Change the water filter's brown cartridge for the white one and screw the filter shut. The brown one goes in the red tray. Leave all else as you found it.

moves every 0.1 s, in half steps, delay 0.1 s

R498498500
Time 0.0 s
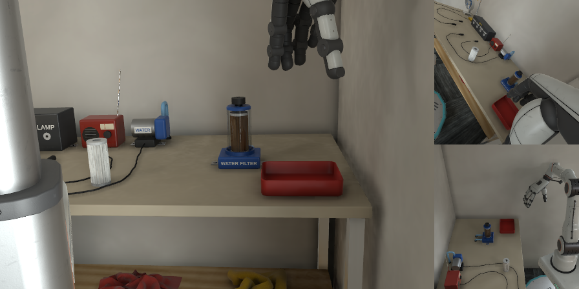C515 R530515417499600499468500595136t521485675i530648677m506649678r482650673l460647646e444432394

hold
Ri501500500m501500500r500485502l500497502
Ri503500500m502500500r501441491l502469509
Ri503500500m503500500r502417458l508424494
Rr503432425l510415454
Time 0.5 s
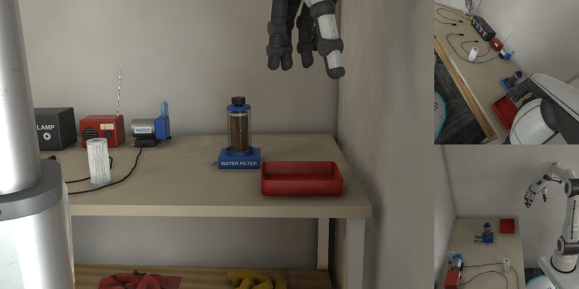C515 R530515417499600499468500595136t521485675i532648677m507649678r483605669l462624654e444432394

Rr502470437l507448436
Rr501494472l501487451
Rl500500482
Ri501498501r501501495l501501493
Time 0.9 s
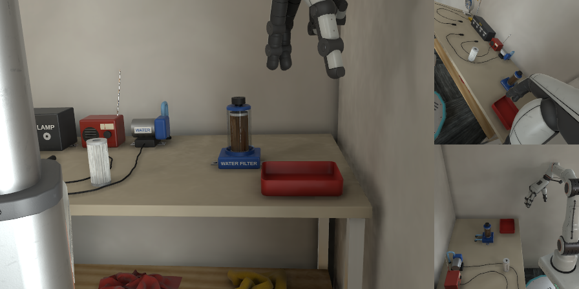C515 R530515417499600500468500595136t521484675i533648677m509649678r485556599l469554589e444432394

R496500513500504500500t500506501i501491501m500494500l501501496
R492502531500512500500t500511502i500486501m500488500r500501496
R487506556500522500500t500512501i500489500m500488500
R482508577500532498500t500512500i500490499m500488500
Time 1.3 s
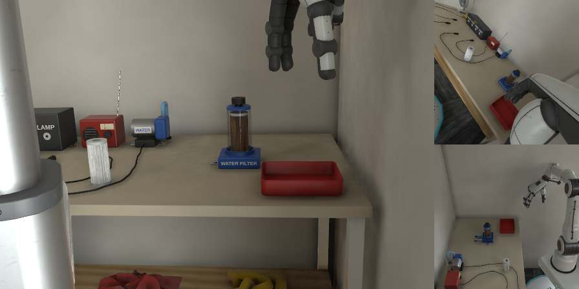C515 R529516424498600499477500597120t521495677i533634678m509638678r486557594l470555585e441431395

R479510588500536498500t500510500i500489500m500488500
R480508589502536498500t500511500i500488500m500488500
R480508591502538498500t500511500i500487500m500488500
R480508591502538498500t500510500i500488500m500488500
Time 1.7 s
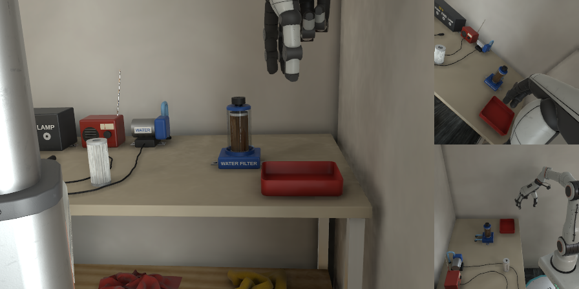C515 R525518442498600498504502600091t522509677i534619678m509623678r486557594l470555585e431428397

R480510593504538497500t500510500i500488500m500488500
R480510591503538496500t500510500i500488500m500488500
R480510593501540496500t500510500i500490500m500488500
R480508593501538496500t500510500i500495500m500495500
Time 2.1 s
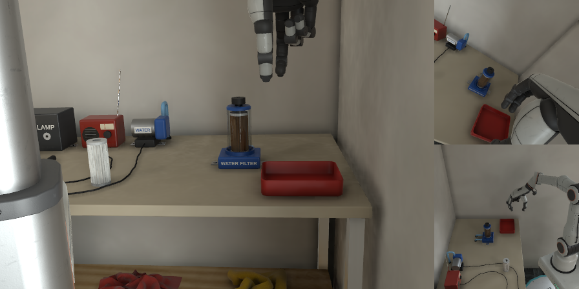C515 R521521460498600498529502596066t522520677i534606678m509609678r486557594l470555585e424428398

R482508589504536497500t500510500i500497500m500495500
R481508585504536497500t500504499i500496499m500496499r500500499l500500499
R482508579502534498500t500499500i500499500m500499500
R484508575501530496500t500501500m500499500
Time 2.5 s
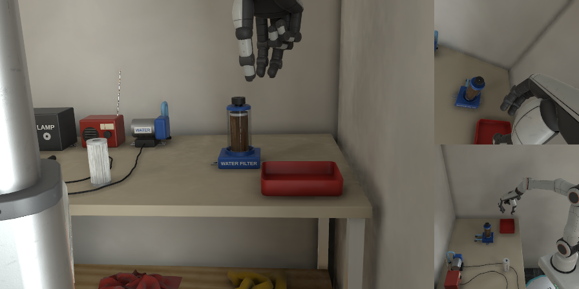C515 R517523480498600499557502582051t522529676i534600678m509602677r486557593l469555584e421427399

R484508573501528496500t501517497i499493499m500493498r500500498l501501498
R484508573502528498500t500503500i500501500m500499500r500500501l501500501
R485506573504528497500i500502500r500500501
R485508571502528498500l500500501
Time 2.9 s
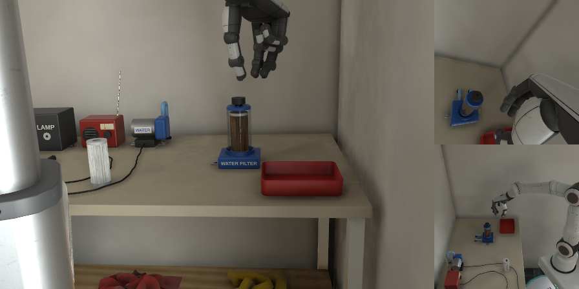C515 R514525496499600499573501568045t522534676i533600678m509600677r486557594l470555585e423428403

R485508571502530498500t500498500
R486508575502530498500
R484508575502530500500
R484508573500530500500
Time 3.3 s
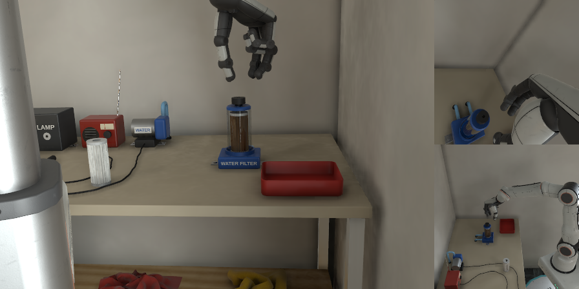C515 R512527510500600500585500553048t521532676i533601678m509601678r486557594l470556584e427429409

R486508560500526500500
R490506544500518498500
R495502523502510498500
hold
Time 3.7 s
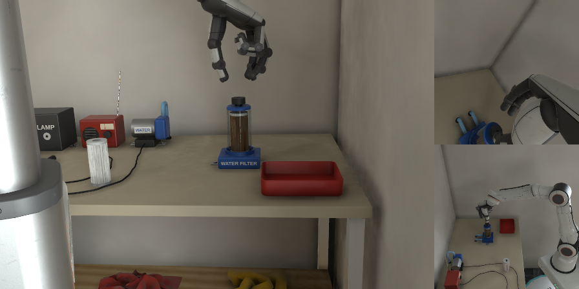C515 R510528522500600499593500537048t521532676i533601678m509601678r486557594l470556584e431432421

hold
hold
hold
hold
R497496496
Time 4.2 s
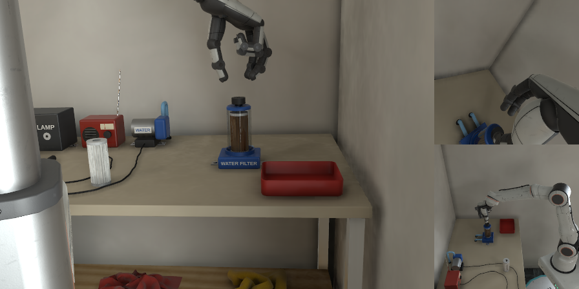C515 R510528522500600500593500536048t521532676i533601678m509601678r486557594l470556584e431432421

hold
hold
hold
R498516486t500502500i500498500m500498500
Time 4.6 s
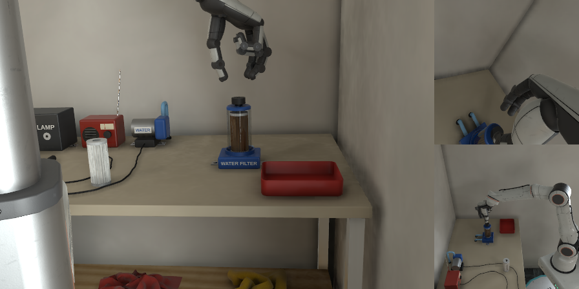C515 R509528522500600500593500537048t521532676i533601678m509601678r486557594l470556584e430432420

R497536474t500506499m500497499r500500499l501500499
R498548472t500501500i500499500m500498500r500501500l501500500
R499550478t500506499i500498499m500497499r500500499l500500499
R498542488t501513498i500493499m500494499r500500496l500501497
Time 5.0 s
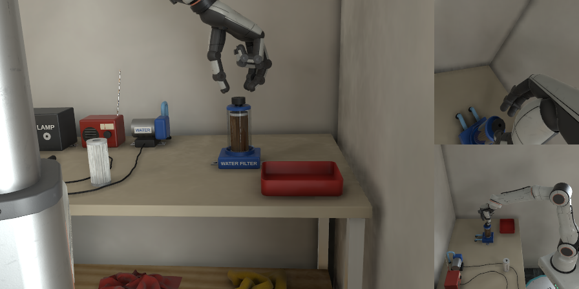C515 R509536518500600500593500537042t522535676i533599678m509599677r486557593l470556584e430432419

R497528496t500501500i500499500m500499500r500499500l500500501
R498512498500500500500t499493501i500503501m500503501r500500502
R498504498t499490502l500500502
Rt500495501
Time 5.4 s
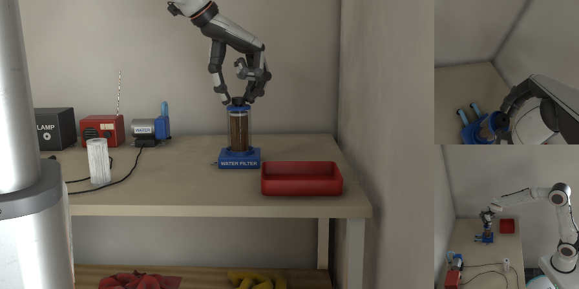C515 R509541517500600500593500537040t521536676i533598678m509598677r486557593l470556585e431432421

Rl501500500
Rt500504500i500498500m500498500
Rt500510500i500492500m500492500
Rt500512500i500488500m500489500
Rt500504499i500498499m500499499
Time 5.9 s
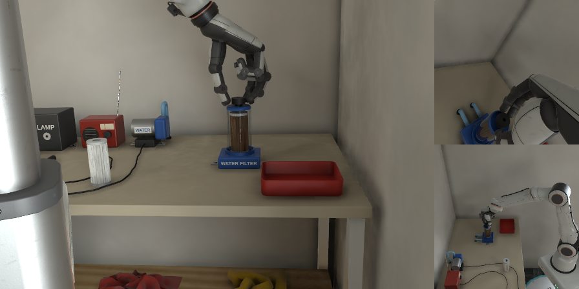C515 R509541517500600500593500537033t521540677i533594678m509594678r486557594l470556585e431432421

Rt502515495i499493497m500494497r500500497l500500497
Rt503531488i498485495m500487494r500500496l500500496
R498498498500498500500t505541483i497479493m499481492r500500496l501500496
R500496500500482500500i497479493r500500496l501501496
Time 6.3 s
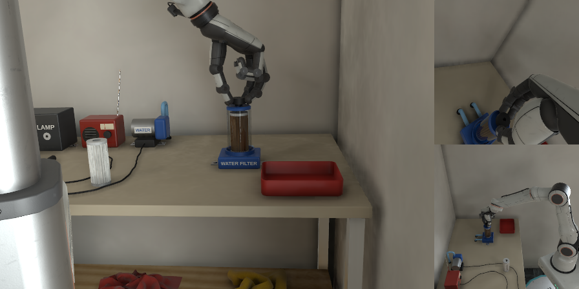C515 R509542517500600500593500537024t521546675i534592677m509590676r486557591l470556581e431432421

R500496500500466500500t504537485m499483493r500500496
R500496500500458500500t504530489i498482495m500487495r500501496l501501497
R500496500502458500500t504536486i497479494m500485494r500501496l500501497
R500496500502462500500t505540483i497478493m500482493r500501496l500501497
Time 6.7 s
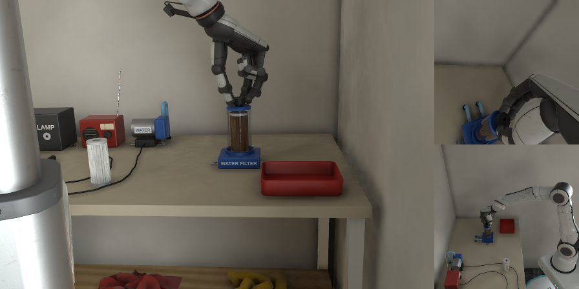C515 R509542517500600499579500562023t521546675i534592678m508589676r486557585l470557577e432431418

R500496500502464500500r499501496l500501497
R500496502500466500500t506540483r499501497l500501497
R500496502500468502500r499501497
R498496502500466502500t506539484i497479493m499484493r500502498l500501498
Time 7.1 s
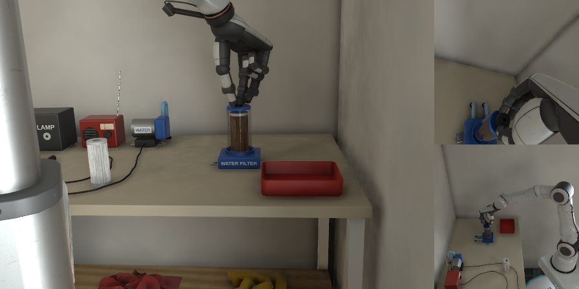C515 R509542517501600499562500578023t520545675i534591678m508589677r486558581l469559573e433431417

R498496500502464500500
R498496502502464500500t505537485i497481493m500485493r500502499
R498496502500462502500t505536486i497481494
R498496502500462502500i497482494m500486494
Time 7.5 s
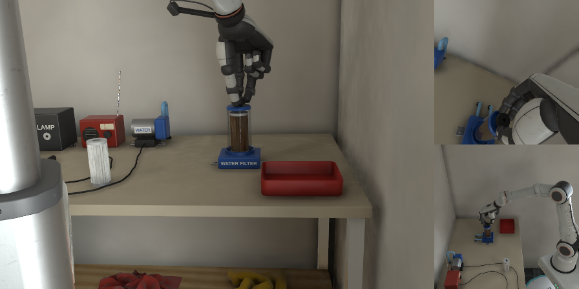C515 R509542517501600499539500592023t521545676i534591677m508588676r486560579l469559572e436432417

R498496502502458502500t505536486
R498496502502448502500t505535486m499487494
R497496504500440502500
R497496504500450502500
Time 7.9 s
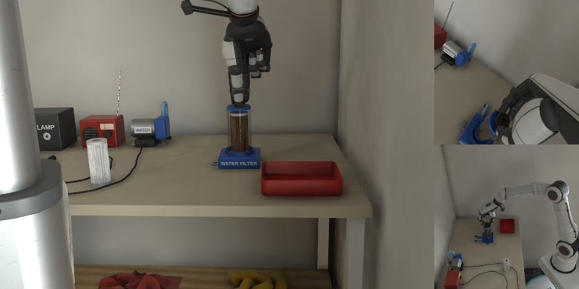C515 R510542517501600500504500600023t521545676i534591677m508588676r486560579l469560572e442435420

R496496503500474502500
hold
hold
Rt503530489i498485495m500490495
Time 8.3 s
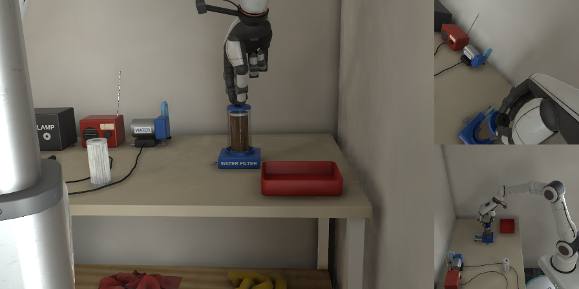C515 R510542517501600500487500599023t522545676i534591677m508587676r486560579l469560572e447437422

Rt501512497i499494499m500496499
Rt500499500i500501500m500501500
Rt500499500
Rt500499500i500502500m500502500
Rt500500499i500503500m500503500
Rt500496499i500506500m500506500r500499501l500499501
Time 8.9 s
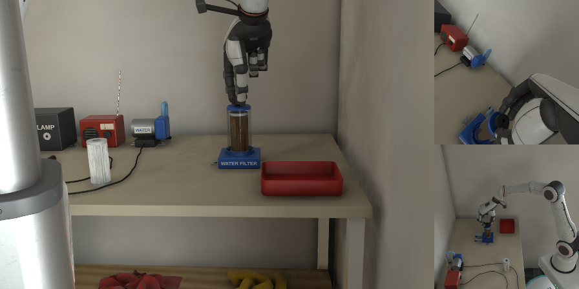C515 R510541517500600500487500599028t521541676i534592678m508589676r486560579l469560572e447437423

Rt500493500i500506500m501508501r500499505l501498505
Rt500492500i500504500r500498505l500498504
Rt500496501m501504501r500498510l501498508
R498498500t500500501l500499505
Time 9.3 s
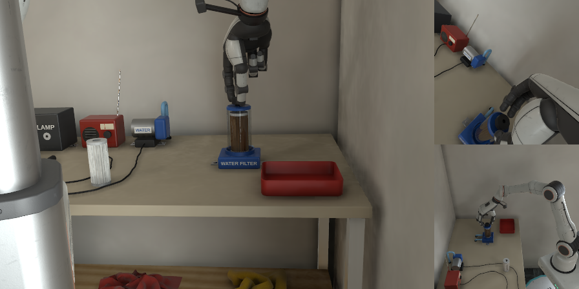C515 R509541517500600500487500599042t521534676i534599678m508597677r486559584l469558576e447437423

R495498509r500499506l500500504
R494498519m500501500r500500503l500500502
R507498521r500500503l501500502
R521498521l501500502
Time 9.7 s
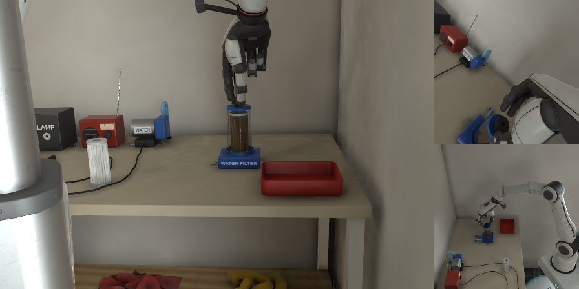C515 R509541520500600499487501599047t522531677i534599678m509599678r486557592l469556582e448438424

R520498530t499505499l501500502
R512498531t499507498l500499501
R514498496t501509498l500499501
R522498451t503509498
